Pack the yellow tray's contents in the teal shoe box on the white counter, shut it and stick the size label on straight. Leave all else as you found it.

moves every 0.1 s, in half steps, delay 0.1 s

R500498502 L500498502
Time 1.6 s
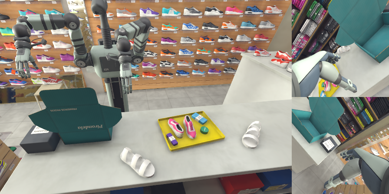C536 R346582415500600499516499401081t513490603i518589604m503590605r489590602e385533483 L470596400500600500483500599081t513510603i518411604m503411605r489410602e493539489

R500494502 L500494502
R502484504e500486498 L502484504e500486498
R502470504e502470496 L502470504e500470498
R502458504e500460498 L500458504e500462496
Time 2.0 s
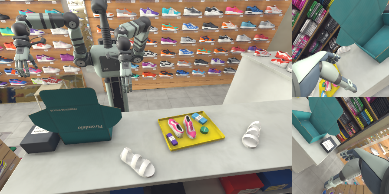C536 R346577415500600499516499401081t513490603i518589604m503590605r489590602e385529483 L470591401500600500483500599081t513510603i518411604m503411605r489410602e493536489

R502448504e496458500 L500450502e496460498
R500450502e496460500 L502450502e496460498
R500458502e498460498 L500456502e498462498
R500458502e498460498 L500458502e498460498
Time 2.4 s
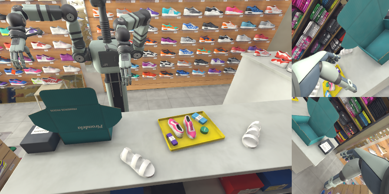C536 R346568415500600499516499401081t513490603i518589604m503590605r489590602e385520484 L470581401500600500483500599081t513510603i518411604m503411605r489410602e492527489

R500458502e500460498 L500460502e498460498
R502460504e500460496 L502460504e500462496
R502460504e500462496 L502460504e500462496
R502458502e500462496 L502458504e498462496
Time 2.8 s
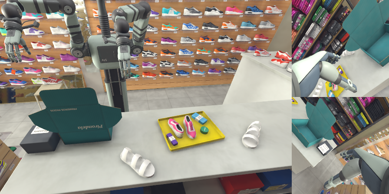C536 R346558415500600499516499401081t513490603i518589604m503590605r489590602e385511484 L470571401500600500483500599081t513510603i518411604m503411605r489410602e492518489

R500460502e500460496 L500460502e498462496
R500464504e500460496 L500464502e500462496
R500472502e504462494 L500472502e502464494
R502484502e504478494 L502484504e502478494
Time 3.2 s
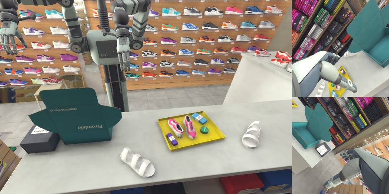C536 R346551415500600499516499401081t513490603i518589604m503590605r489590602e385502483 L470565400500600500483500599081t513510603i518411604m503411605r489410602e492509489

hold
L502498502
hold
R500496504
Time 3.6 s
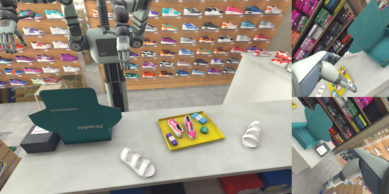C536 R346551414500600499516499401081t513490603i518589604m503590605r489590602e385501483 L470564400500600500483500599081t513510603i518411604m503411605r489410602e493508489

hold
Lm500501500
Li498500500m500516499r500509501
Li496500500m500537488r500536496
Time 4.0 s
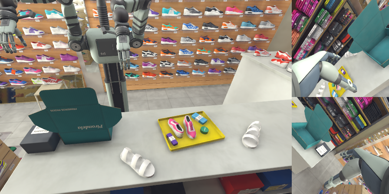C536 R346551415500600499516499401081t513490603i518589604m503590605r489590602e385501483 L470564400500600500483500599081t513510603i517411604m503415605r489412602e493508489

Li496500500m501546468r502553473
Li497500500m502534463r502543457
Lr502519463
hold
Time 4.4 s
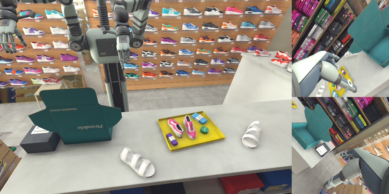C536 R346551415500600499516499401081t513490603i518589604m503590605r489590602e385501483 L470564400500600500483500599061t513510603i513411604m505463569r491467564e493508489

Lm500501494r500501494
Lr500500496
Rm500499500
Ri498500500m500484499r500491501 Lr500499498
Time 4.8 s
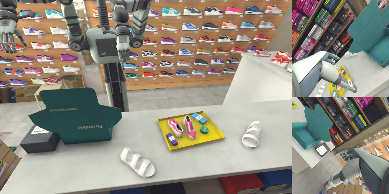C536 R346551415500600499516499401081t513490603i518589604m503588605r489590602e385501483 L470564400500600500483500599061t513511603i513411604m505464563r491467556e493508489

Ri496500500m500463488r500464495
Ri496500500m501453468r502447473
Ri497500500m502466463r502458456
Rr502482464
